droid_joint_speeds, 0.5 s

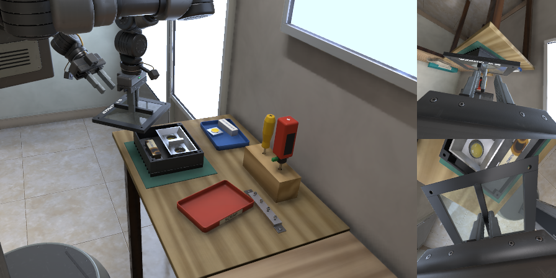R joints 91 11 -112 116 -70 -8 75, 406 -89 114, 0 0 -100, -88 -47 0, 11. L joints 57 43 -92 130 -21 -27 65, 381 27 149, 21 -79 -57, 97 26 0, 36. Torso joints 786. Base. Camera -219 -1026 658, 63 59 -50, 71 -70 6

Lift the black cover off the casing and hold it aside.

[0.00, -0.23, 0.04, -0.13, -0.02, 0.04, 0.50, 1.00, -0.01, 0.00, 0.00, -0.01, 0.01, 0.00, -0.02, 0.68, 0.004, 0.000, 0.000, 0.000]
